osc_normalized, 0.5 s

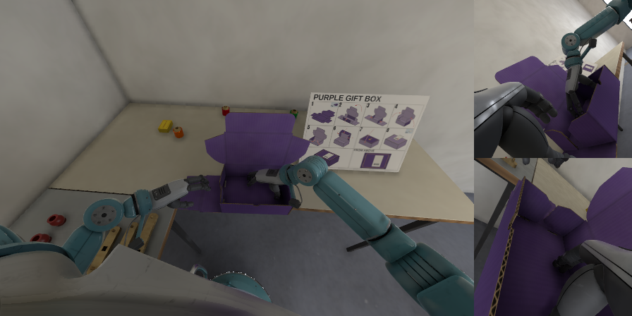R 459 16 795, 1 2 -100, 25 97 2, 96, tips 15 -8 122, 21 105 125, 4 106 125. L 331 205 882, 43 -36 -83, -64 53 -56, 62, tips 15 -9 125, 21 -85 126, 4 -86 125. Base. Head 17 50. Camera 149 22 1335, 61 19 -77, 30 -96 0

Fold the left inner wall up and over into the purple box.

[0.000, 0.000, 0.000, 0.000, 0.000, 0.000, -1.00, 0.000, 0.000, 0.000, 0.000, 0.000, 0.000, 0.000, 0.000, 0.000, 0.002, 0.036, -0.560, 0.011, 0.017, 0.242, -0.30, 0.000, 0.000, 0.000, 0.000, 0.000, 0.000, 0.000, 0.000, 0.000, 0.000, 0.000, 0.000, 0.000, 0.000]
